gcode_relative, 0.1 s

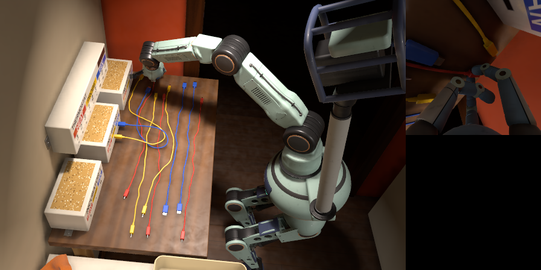R 542 -380 11, 2 -50 -87, 3 -87 50, 17, tips 0 28 103, 11 -1 142, -11 0 142. Base. Camera 345 938 1129, -2 -67 -74, -100 -5 7

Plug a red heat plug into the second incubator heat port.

G91 G1 X0.0 Y0.0 Z0.0 A0.0 B0.0 C0.0 S19.0
